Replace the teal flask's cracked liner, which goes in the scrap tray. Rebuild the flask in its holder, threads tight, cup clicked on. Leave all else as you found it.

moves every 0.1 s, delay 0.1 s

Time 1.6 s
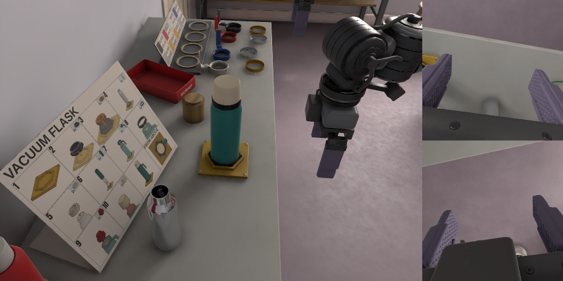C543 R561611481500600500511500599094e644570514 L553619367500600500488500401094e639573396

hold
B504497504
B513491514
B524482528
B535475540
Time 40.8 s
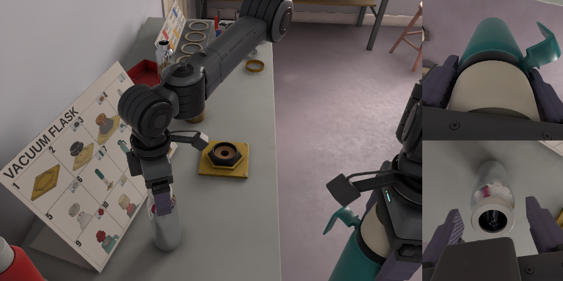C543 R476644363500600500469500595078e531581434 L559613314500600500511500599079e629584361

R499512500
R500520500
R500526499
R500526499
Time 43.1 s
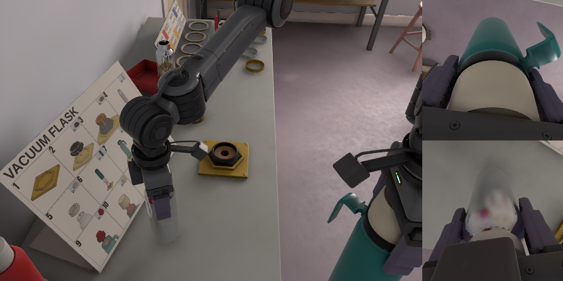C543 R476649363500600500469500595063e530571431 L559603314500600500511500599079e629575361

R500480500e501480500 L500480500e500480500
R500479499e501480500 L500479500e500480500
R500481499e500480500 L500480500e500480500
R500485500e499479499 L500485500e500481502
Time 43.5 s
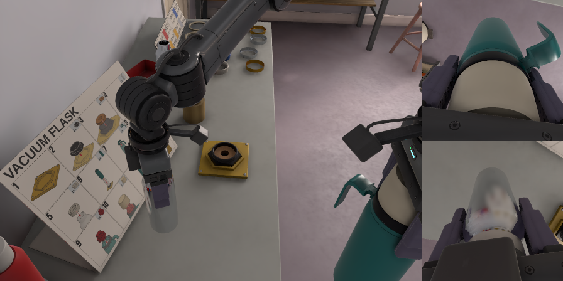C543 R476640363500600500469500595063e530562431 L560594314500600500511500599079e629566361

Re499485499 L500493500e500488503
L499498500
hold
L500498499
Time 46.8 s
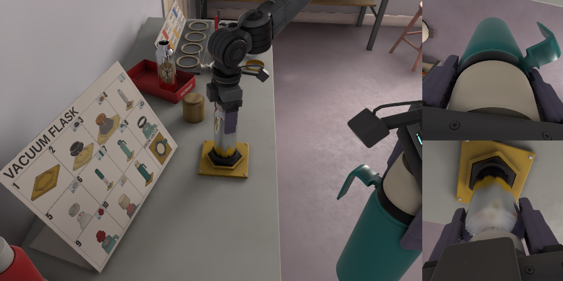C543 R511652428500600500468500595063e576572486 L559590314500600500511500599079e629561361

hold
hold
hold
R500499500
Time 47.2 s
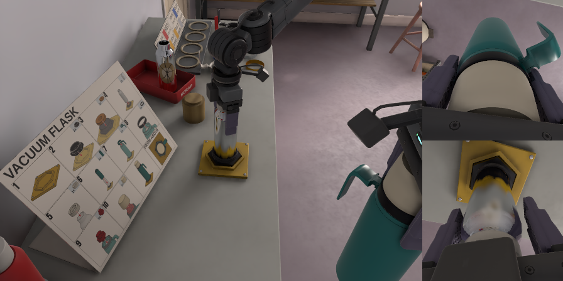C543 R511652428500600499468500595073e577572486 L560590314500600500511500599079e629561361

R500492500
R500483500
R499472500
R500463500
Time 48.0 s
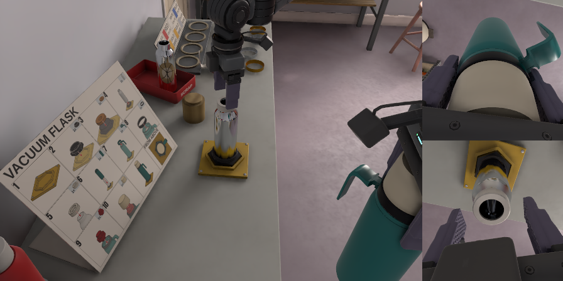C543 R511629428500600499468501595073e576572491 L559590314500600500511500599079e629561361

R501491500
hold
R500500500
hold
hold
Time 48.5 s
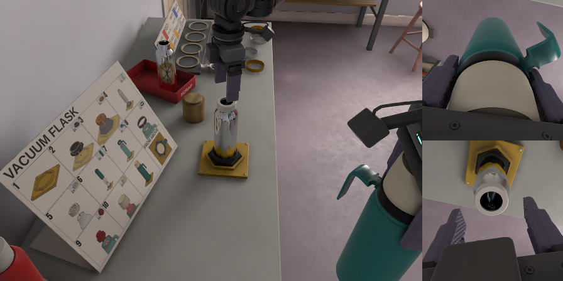C543 R511626428500600499468501595073e575572492 L559590314500600500511500599079e629561361

B498499495
B493496484
B488493472
B483491461
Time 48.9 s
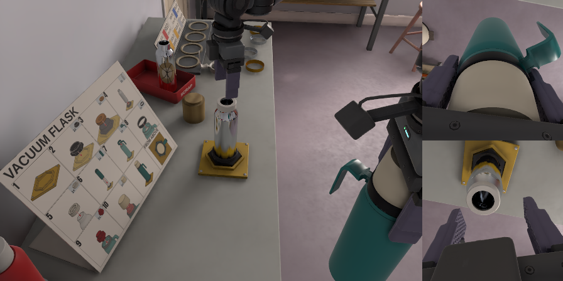C543 R511626433500600499472501596073e576572495 L556590318500600500514500599079e628561363

B479489451
B475487443
B471485436
B469484430
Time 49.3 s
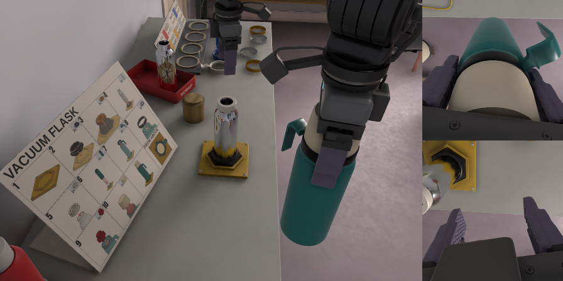C543 R513626461500600499487501599073e586572510 L539590340500600500530500596079e618561371

B468484426
B467484425
B467484425
B468484427
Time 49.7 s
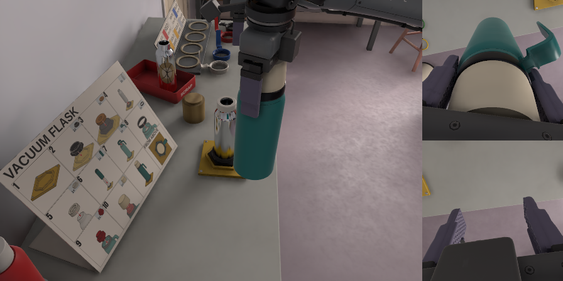C543 R524626500500600499510501599073e606572530 L521590376500600500551500586079e605561388

B470485432
B472486438
B476488445
B480490454
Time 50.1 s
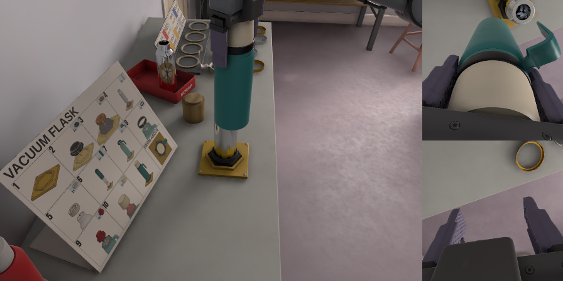C543 R541626532500600499530501595073e628572544 L513590411500600500567500574079e597561406

B485492464
B490494475
B494497487
hold
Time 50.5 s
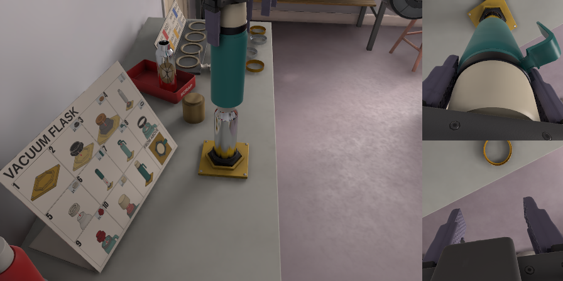C543 R551626546499600500540501592073e641572550 L511590429500600500574500567079e594561417

hold
hold
hold
hold
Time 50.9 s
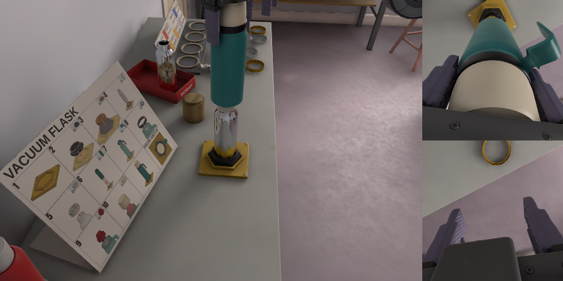C543 R551626546499600500540501592073e642572551 L511590429500600500574500567079e595561417

hold
L499508499
L499518499
L500525500
L500527500
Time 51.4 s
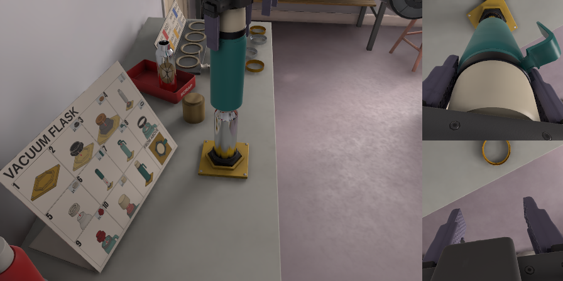C543 R551626546500600500540500592073e642572551 L511595428500600500574500567079e595562418

L500529500
L500532500
L500536500
L499539500
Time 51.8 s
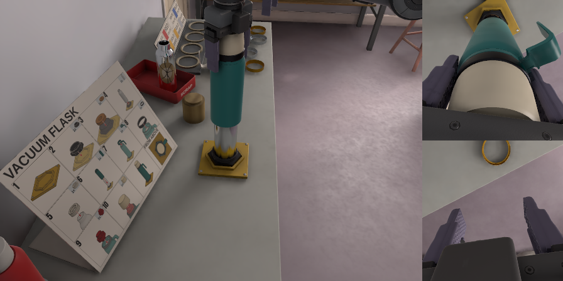C543 R551626546500600500540500592073e642572551 L511608428500600500574499567079e598564423

L500541500
L500540500
L500534500
L499525500
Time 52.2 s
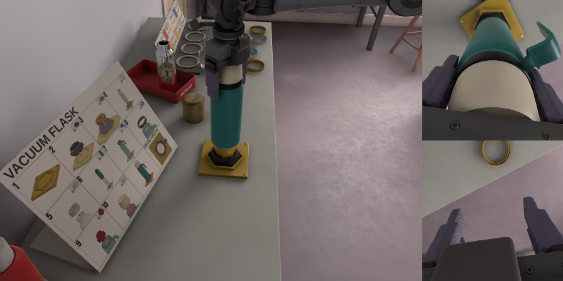C543 R552626546500600500540500592073e642572551 L511627428501600500574499567079e599564430

L499517500
L500511500
L500508500
L500507500
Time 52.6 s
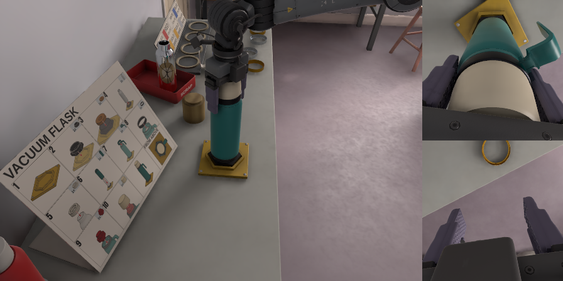C543 R551626546499600500540500592073e642572551 L511636428500600500574500567079e597563433

hold
L500500500
hold
hold
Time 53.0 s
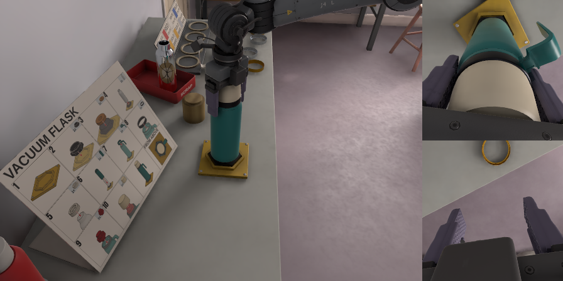C543 R551626546500600500540500592073e642572551 L511638428500600500574500567079e597563433

L500500500500511500500
L500500499500523500500
L500500499500536500500
L500500500500546500500
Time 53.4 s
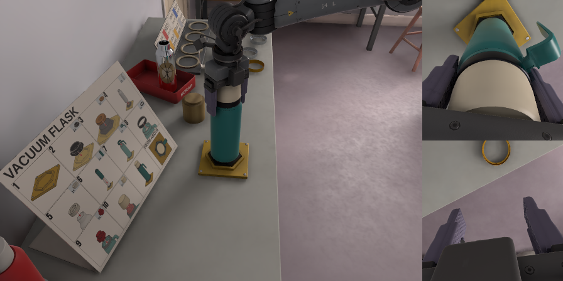C543 R551626546500600500540501592073e642572551 L511638428500600500585500553079e598563432

L500500500500550500500
L499500499500551500500
L499500499500551500500
L499500500500550500500
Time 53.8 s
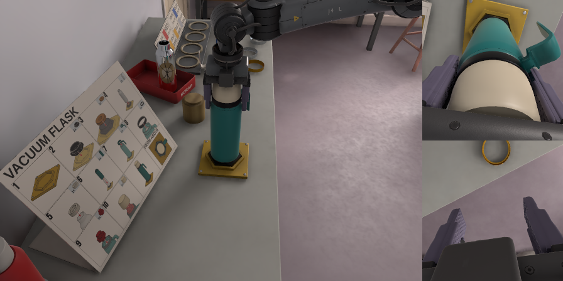C543 R552626546500600500540501592073e642572551 L511638428500600500598500481079e600565428

L499500500500551500500
L499500499500551500500e495497486
L499500499500551501500
L499500499500551500500
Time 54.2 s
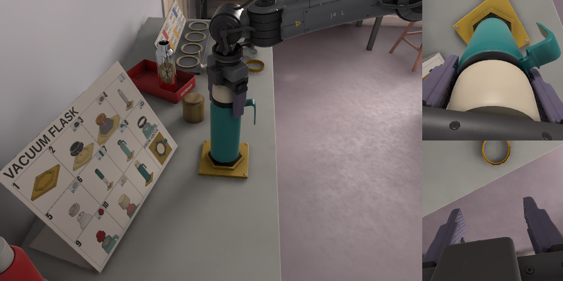C543 R552626546500600500540501592073e642572551 L511638428500600500555500417079e599564423

L499500500500551500500
L499500500500551500500
L499500501499551500500
L499500500500551500500
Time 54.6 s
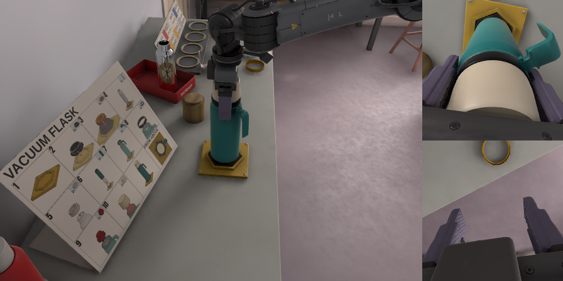C543 R551626546500600500540501592073e642572551 L511638428500600500479500402079e595561418

L499500500500551501500
L500500500500551501500
L499500500499551500500
L499500500499551500500
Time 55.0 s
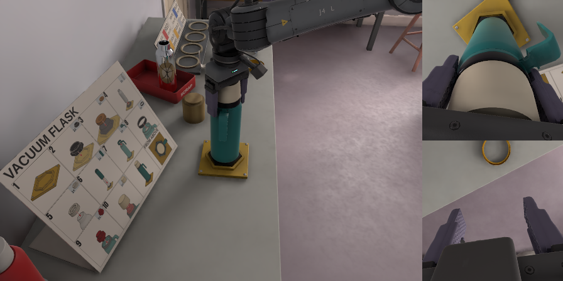C543 R551626546499600500540501592073e642572551 L511638428500600501416500446079e589556412

L499500500500551500500
L500500500500551501500
L500500500500550501500
L499500500500550500500
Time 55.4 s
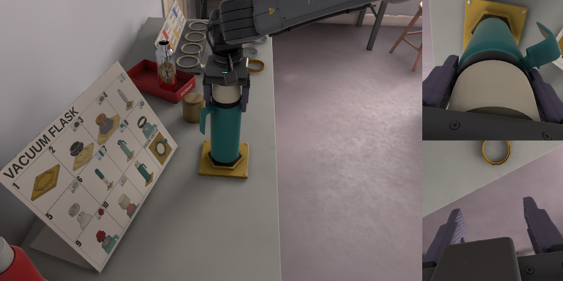C543 R551626546499600500540501592073e642572551 L511639428500600500403500523079e583550408

L499500500500551500500
L500500500500551500500
L500500500500550500500
L500500500500547500500
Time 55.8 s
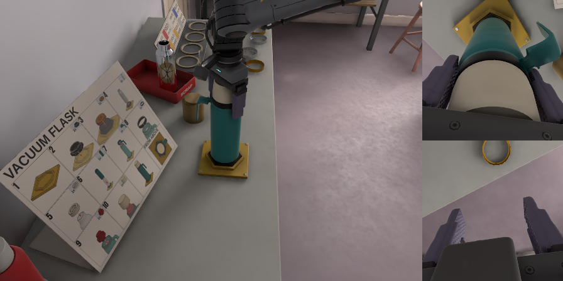C543 R551626546499600500540501592073e642572551 L511639428500600500448500585079e579545405

L500500500500537500500
L500500500500525500500
L500500500500513500500
hold
